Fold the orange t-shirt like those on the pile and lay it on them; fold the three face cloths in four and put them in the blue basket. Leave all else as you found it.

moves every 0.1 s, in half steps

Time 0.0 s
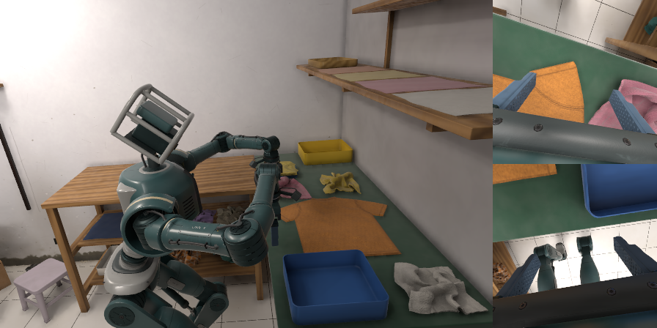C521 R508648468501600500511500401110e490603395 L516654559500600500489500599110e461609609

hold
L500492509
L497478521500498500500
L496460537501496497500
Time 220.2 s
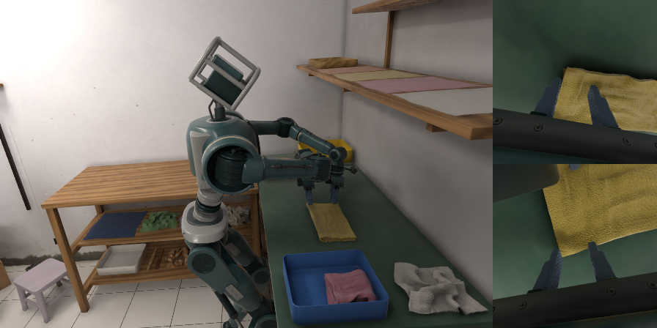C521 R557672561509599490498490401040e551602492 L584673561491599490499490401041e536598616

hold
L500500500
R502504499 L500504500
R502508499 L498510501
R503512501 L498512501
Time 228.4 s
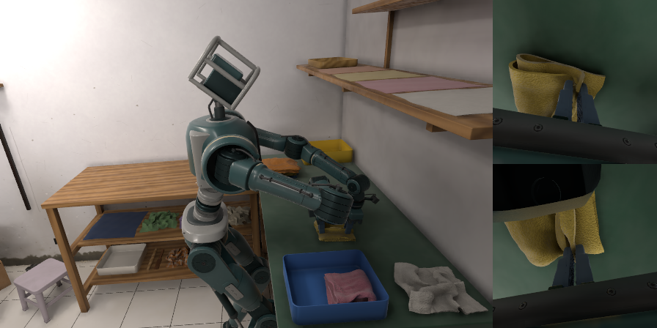C521 R559674507509598515500515401005e547601426 L583676506491598516498516401008e541602552

hold
hold
R498500496 L501498497
R498498496496500502510 L501492497496502500510
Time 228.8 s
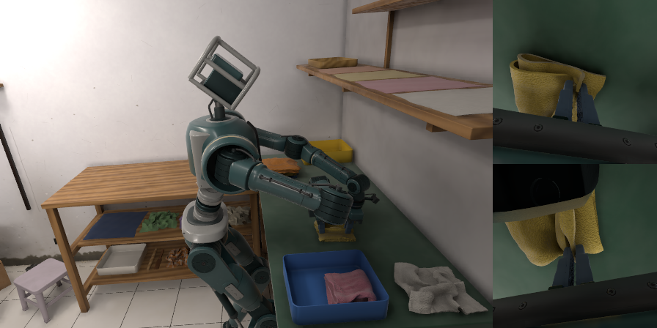C521 R559674507509598515500515401006e547601426 L583675506491598516497516401008e541602552

R499498494 L500494496496502500507
R500500496498500501513 L500498496496500500513
R499498494497500499500 L501498493e499494498
R500500491496500500506 L501498488496498500513e498492496
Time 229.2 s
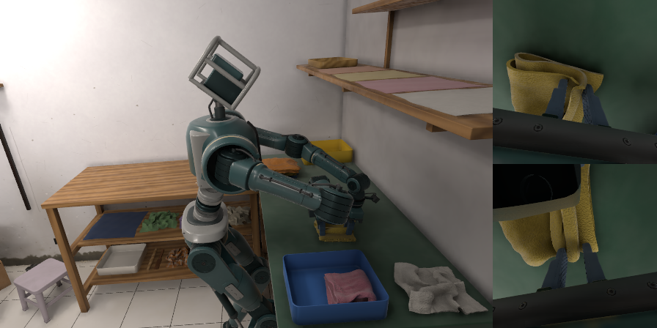C521 R559674505509599513500513401028e547600425 L583675504491599513497513401028e542602553

R500500487493500499500 L499500485493500499500
R501500484491500500500 L499500485491500500500
R500498482491500500500 L501500484491498500500
R499500480491502500500 L499500480491498500500
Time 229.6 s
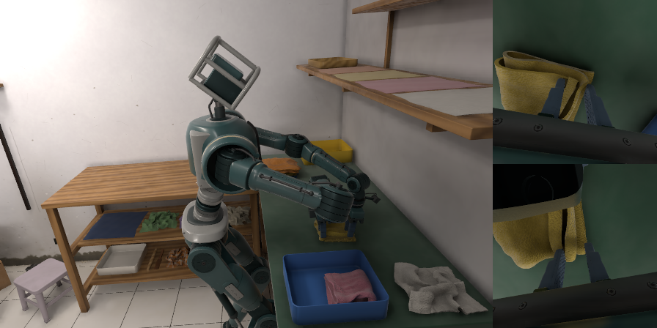C521 R559674502509599507500507400030e547599425 L583675501492599507498507400030e542601553

R499500479489502501500 L499500479489500501500
R500500478487502502500 L500500476487500502500
R500498478487500500500 L500498478487498502500
R500496478488500499500 L498494477489498501500
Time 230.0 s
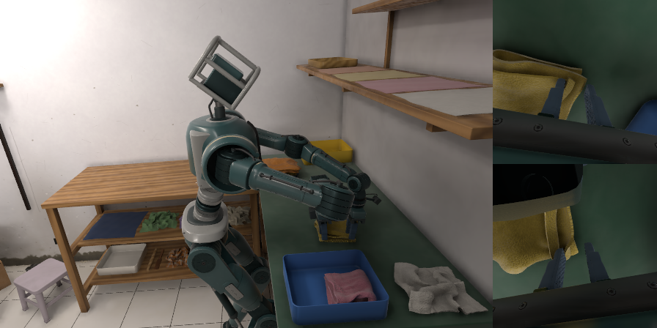C521 R559673497509600498499498400030e547598426 L583674496491600498499498400030e542602553

R499488479489502501500 L499488479488500499500
R499480483489502501500 L499482480488500499500
R501470488 L501470488
R501460497498500501504 L501460497498500501504
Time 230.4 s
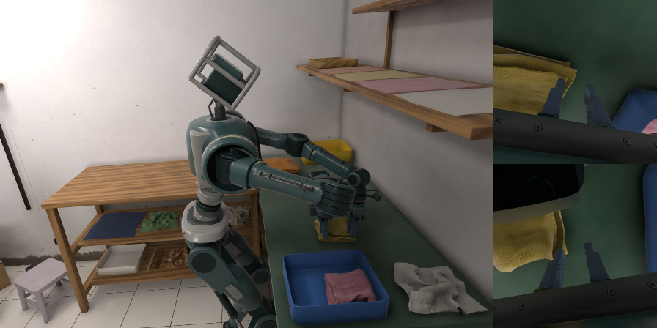C521 R559668493509599492498492400030e548595425 L583669493491599492499492400030e543601554

R501450511503500501500 L501450511503500501500
R501446526506500499507 L501446526507500501507
R502448541509498500500 L501448544511500499500e515458537
R502456550509498500504 L501456553511502499504
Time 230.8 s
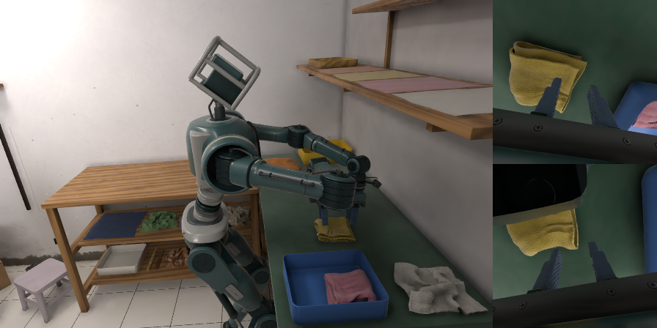C521 R559657500509600497499497400044e549591426 L583658499492600498499498400044e545594560

R501470553 L501470553
R502484546 L501482544
R500494529 L502494528
R500498509502500499500 L500498509
